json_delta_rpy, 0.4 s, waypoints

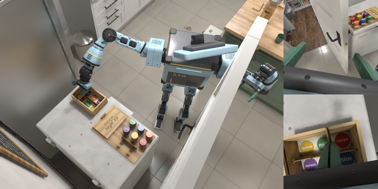R 290 -748 975, 38 -20 -90, -47 -88 0, 2. L 268 339 1285, 67 -55 -50, -74 -54 -39, 110. Base. Camera 1090 -185 2589, -48 -6 -88, -17 98 2

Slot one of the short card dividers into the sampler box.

{"right": {"position": {"x": 0.3, "y": -0.3, "z": -29.3}, "rotation": {"roll": -0.4, "pitch": -0.3, "yaw": 0.3}, "grip": 0.00}, "left": {"position": {"x": 0.0, "y": 0.0, "z": 0.5}, "rotation": {"roll": 0.0, "pitch": 0.0, "yaw": 0.2}}, "base": {"forward": -0.4, "left": -0.3, "turn_left": 0.0}}
